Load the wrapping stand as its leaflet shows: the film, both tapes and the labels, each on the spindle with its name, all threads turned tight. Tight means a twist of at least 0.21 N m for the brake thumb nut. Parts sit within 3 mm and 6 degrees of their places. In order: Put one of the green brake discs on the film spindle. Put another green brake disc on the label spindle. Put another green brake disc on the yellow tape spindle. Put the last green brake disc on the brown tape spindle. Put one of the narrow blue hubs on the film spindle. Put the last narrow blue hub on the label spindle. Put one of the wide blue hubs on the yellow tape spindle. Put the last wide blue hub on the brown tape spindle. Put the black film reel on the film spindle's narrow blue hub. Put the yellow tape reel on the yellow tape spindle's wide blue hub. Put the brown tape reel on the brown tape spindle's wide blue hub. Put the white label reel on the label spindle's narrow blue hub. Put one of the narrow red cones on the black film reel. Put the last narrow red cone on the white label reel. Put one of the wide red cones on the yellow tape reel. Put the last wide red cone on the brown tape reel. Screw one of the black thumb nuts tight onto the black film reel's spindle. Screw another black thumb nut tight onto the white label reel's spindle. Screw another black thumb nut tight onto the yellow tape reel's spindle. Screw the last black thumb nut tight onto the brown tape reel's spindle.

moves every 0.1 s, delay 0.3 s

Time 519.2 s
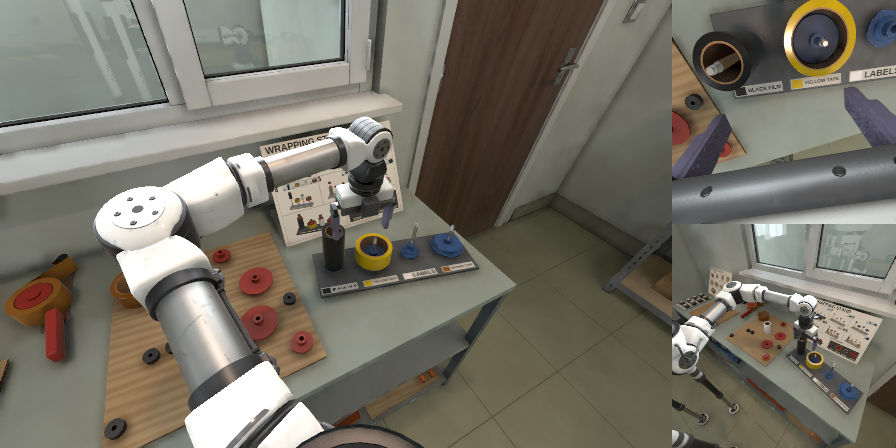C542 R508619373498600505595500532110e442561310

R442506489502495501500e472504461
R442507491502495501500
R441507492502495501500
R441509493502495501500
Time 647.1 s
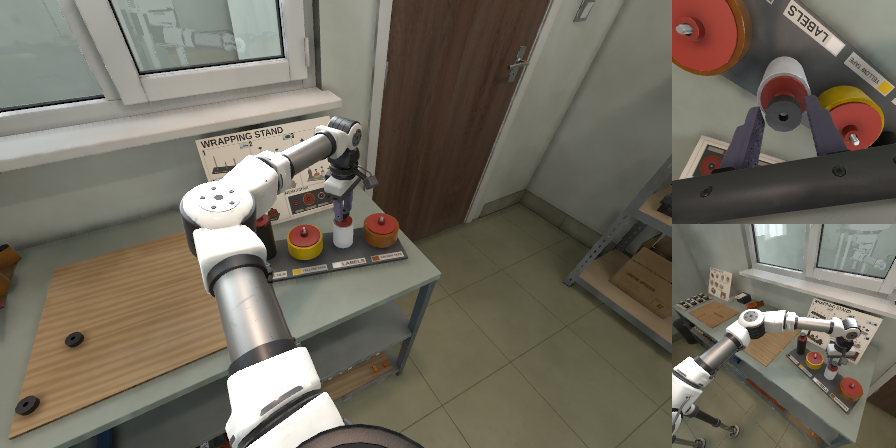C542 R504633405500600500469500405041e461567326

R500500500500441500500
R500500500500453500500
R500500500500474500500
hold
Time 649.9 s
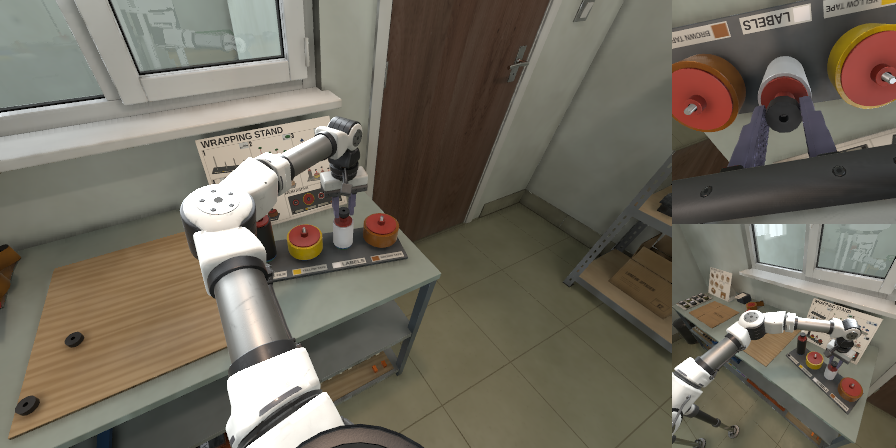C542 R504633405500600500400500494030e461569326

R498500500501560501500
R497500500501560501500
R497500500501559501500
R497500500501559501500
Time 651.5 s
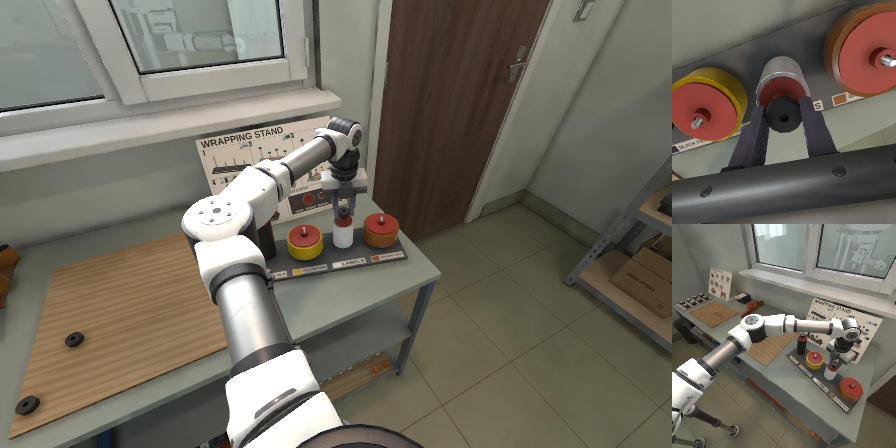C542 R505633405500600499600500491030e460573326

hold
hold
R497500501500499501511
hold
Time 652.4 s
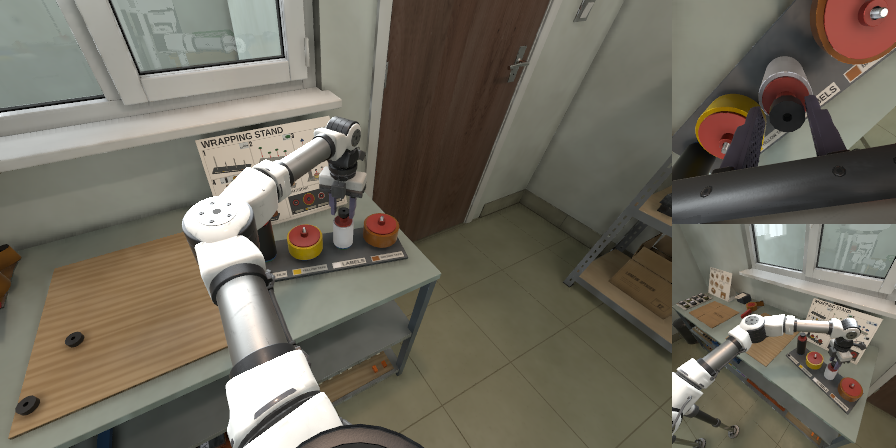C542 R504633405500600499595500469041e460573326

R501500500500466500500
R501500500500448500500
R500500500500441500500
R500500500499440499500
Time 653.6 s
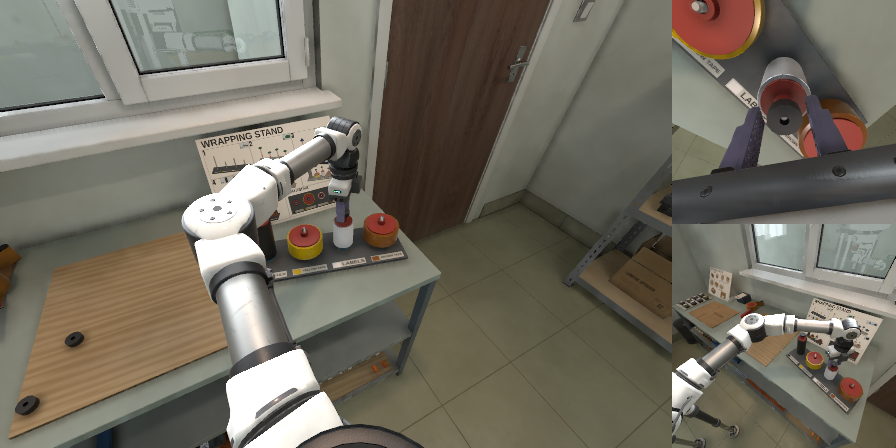C542 R504633405500600500505500600041e461572326

R500500500499441499500
R500500500499441500500
R500500500499440500500
R500500500500440500500
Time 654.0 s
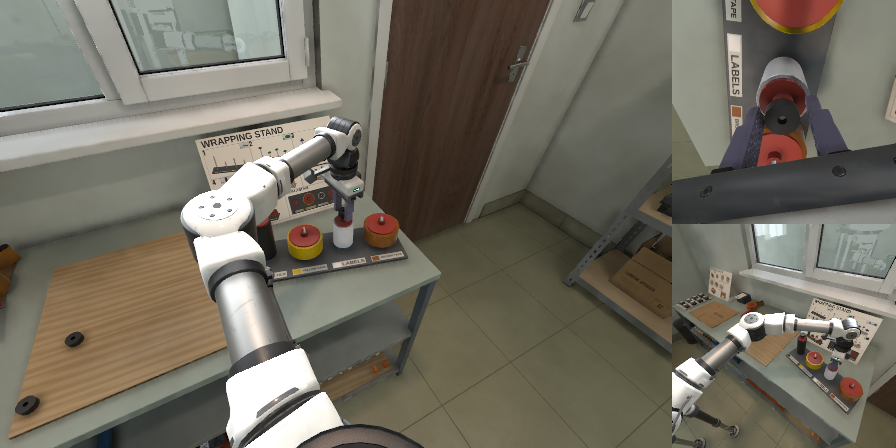C542 R504633405500600500430500572041e461570326

R500500500500440500500
R500500500499441500500
R500500500499441499500
R500500500499441499500
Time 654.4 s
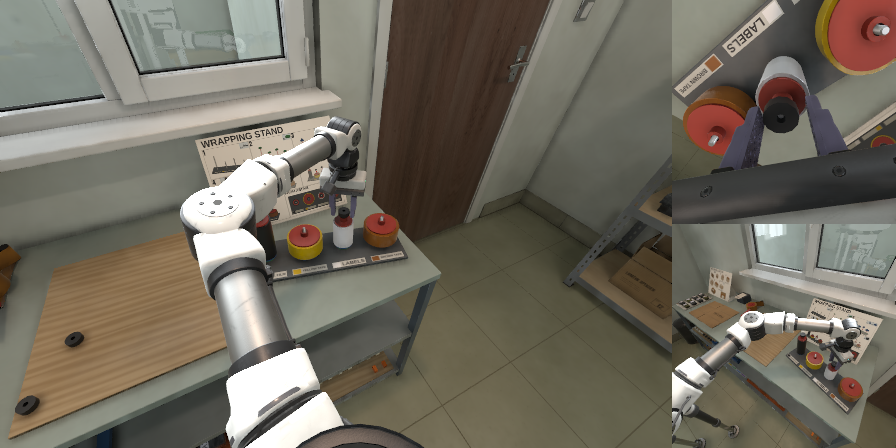C542 R504633405500600500400500497041e461569326

R500500500499440500500
R500500500499440500500e501497500
R501500500499441500500
R500500500499441500500
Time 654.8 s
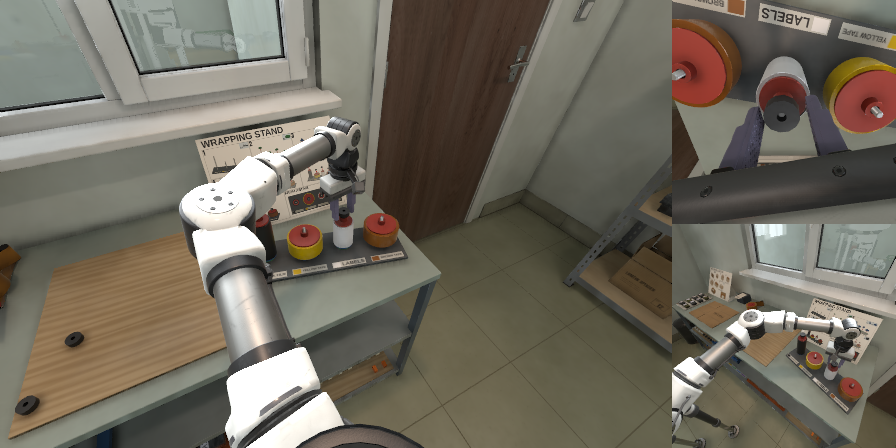C542 R504633405500600500434500425041e461567326

R500499500499440500500
R500500500500440500500
R500500500500441500500
R500500500499453500500
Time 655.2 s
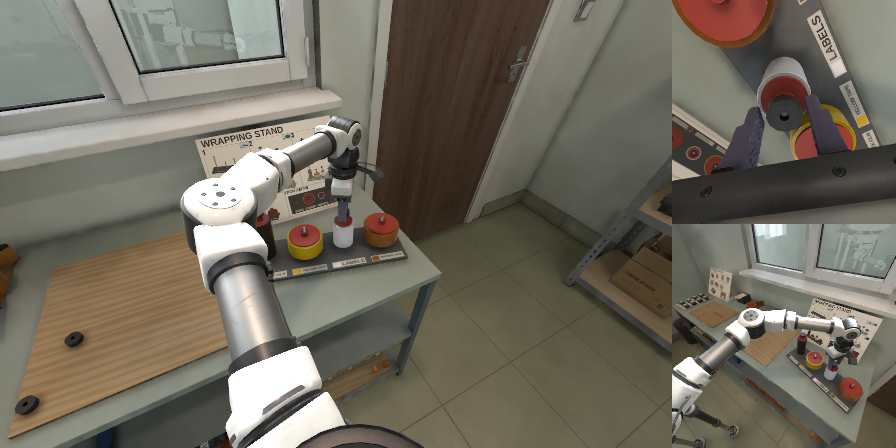C542 R504633405500600499510500401041e462565326

R500500500499474500500e500502500
hold
hold
R500500500500501500494
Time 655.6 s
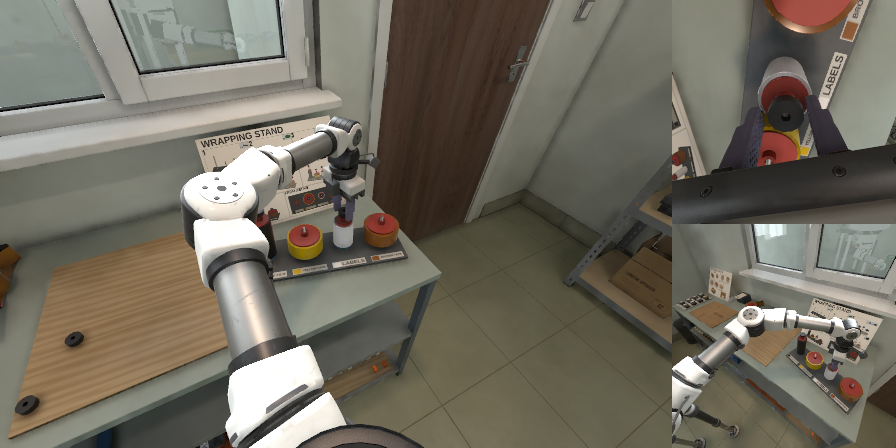C542 R504633405500600500567500426041e462564326

R500500500
hold
hold
R500500500500500500494
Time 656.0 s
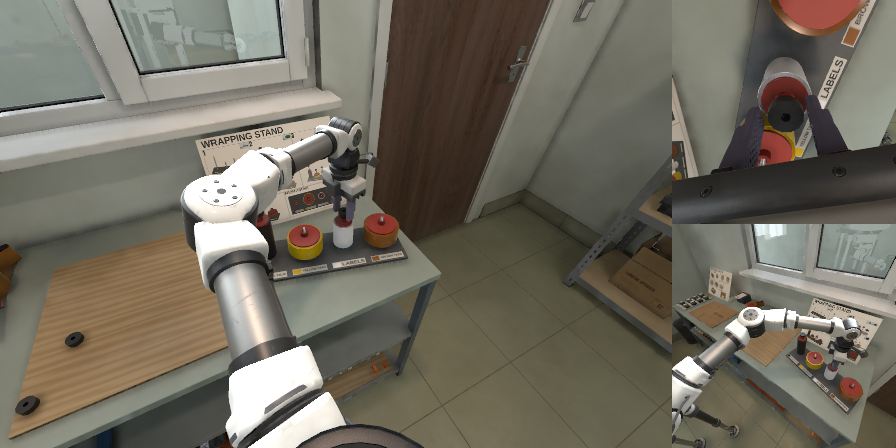C542 R504633405500600500567500426041e462565326

hold
R499500501500500500494
hold
R499500501500500500494
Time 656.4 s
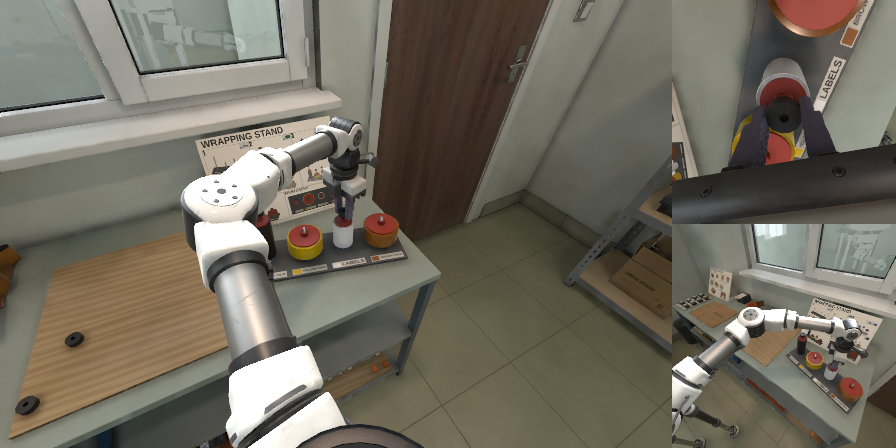C542 R504633405500600500567500426030e462565326

hold
R498500501501512500500
R498500501501534500500
R498500501501551500500
R498500501501558500500
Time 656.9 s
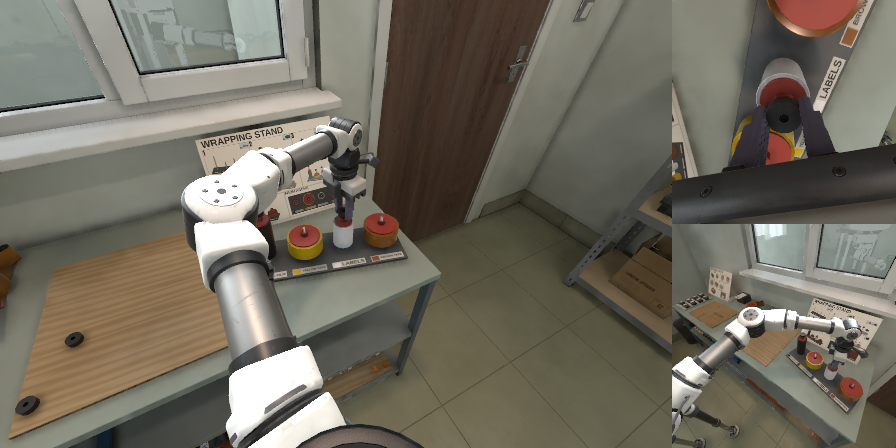C542 R504633405500600500563500423029e462565326

R498500501501560500500
R498500501502561500500
R498500501502560500500
R498500501502560500500
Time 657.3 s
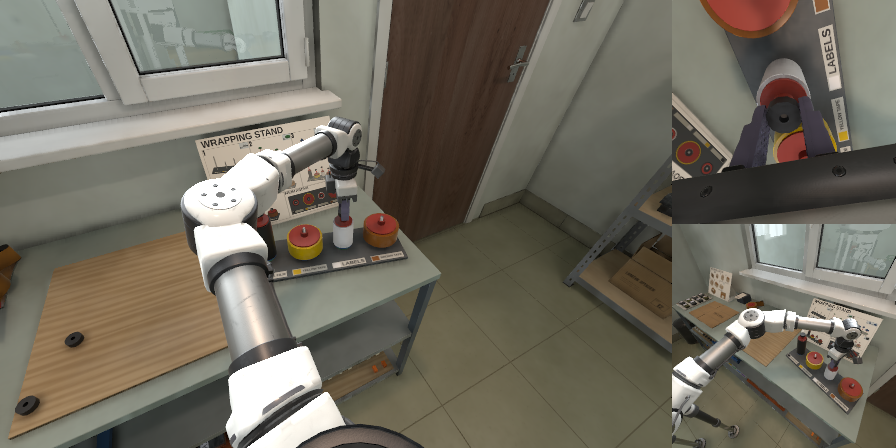C542 R504633405500600499494499400029e461567326

R498500501502560501500
R498500501502560500500
R498500501502560500500
R498500501502560500500
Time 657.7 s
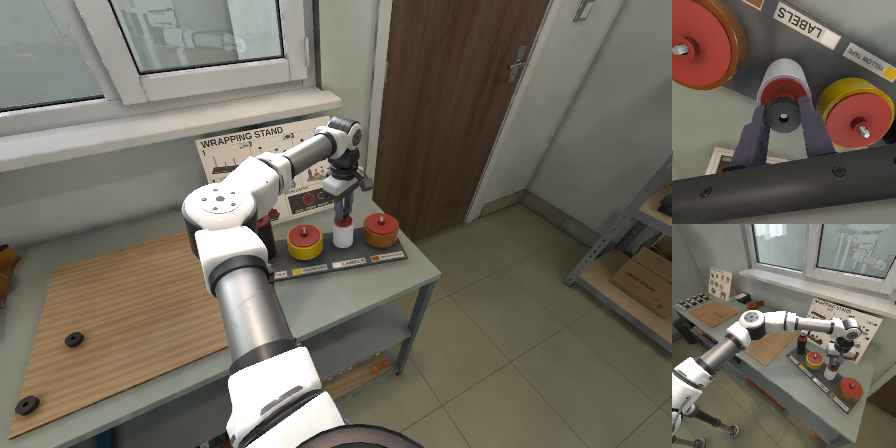C542 R504633405500600499423499437029e461568326

R498500501502560500500
R498500501502560500500
R498500501502561500500
R498500501502561500500
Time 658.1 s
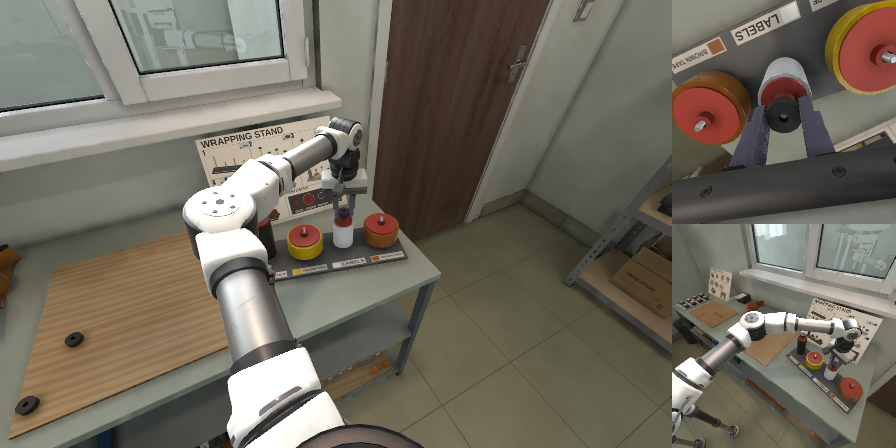C542 R505633405500600499401500513029e461570326

R498500501501560500500
R498500501501560500500
R498500501501560500500
R498500501501560500500
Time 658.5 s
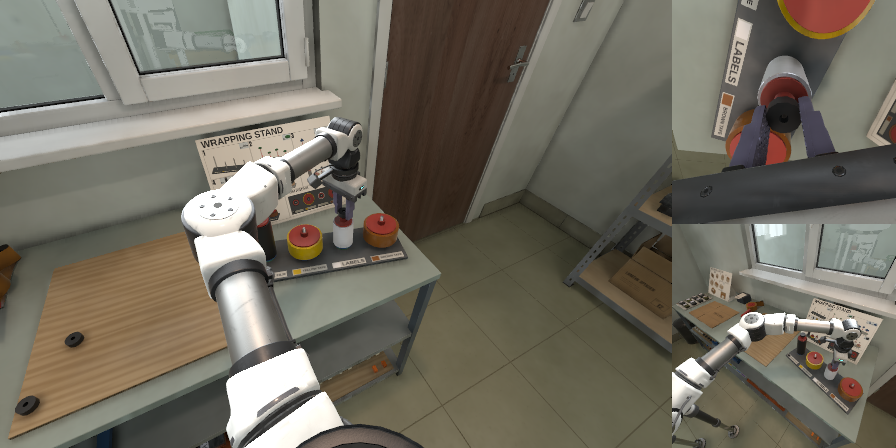C542 R505633405500600500443500582029e461571326

R497500501502560500500
R498500501502560500500
R498500501502560500500
R498500501502560501500
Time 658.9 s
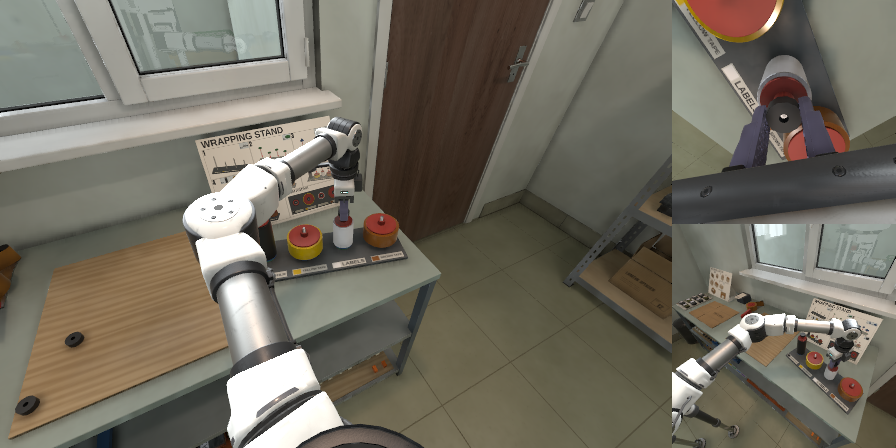C542 R505633405500600499521501598029e461572326

R498500501502560500500
R497500501502560500500
R497500501502560500500
R498500501502560500500
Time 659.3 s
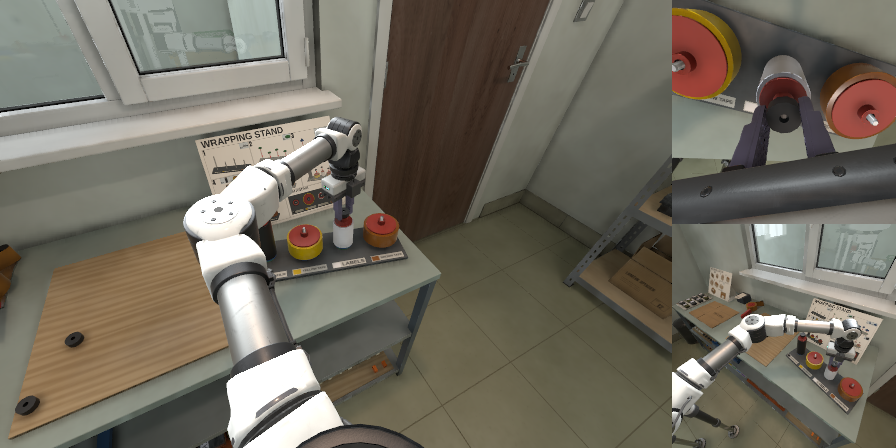C542 R505633405500600499586500551029e461573326

R498500501502548500500
R498500501501526500500
R498500501501509500500
hold
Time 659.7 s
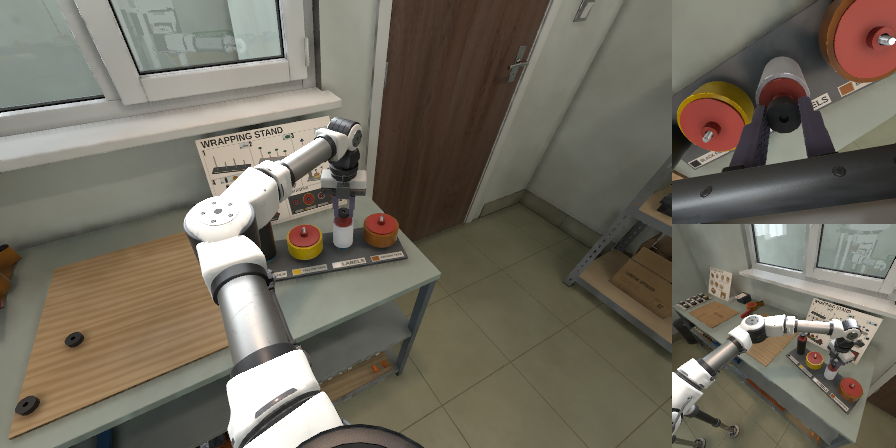C542 R505633405500600499597500477029e461574326

hold
R497500501501500500512
hold
hold
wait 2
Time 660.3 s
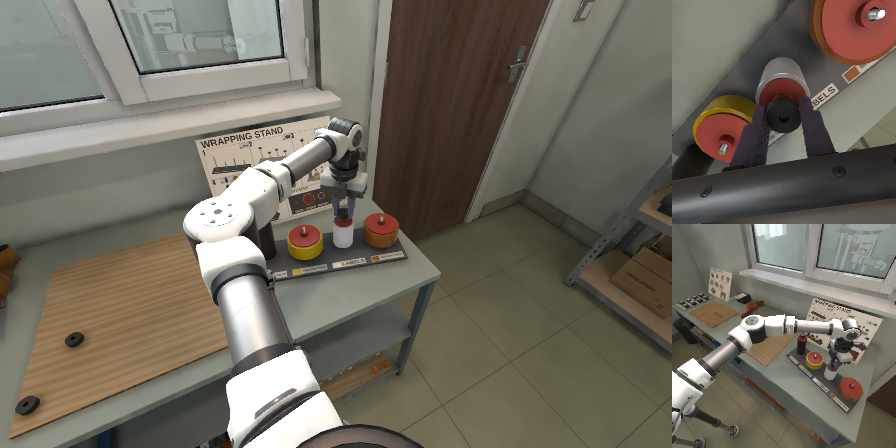C542 R505633405500600499595500469029e460574326

R500500500
R501500500500496500500
R501500500500477500500
R500500500499456500500
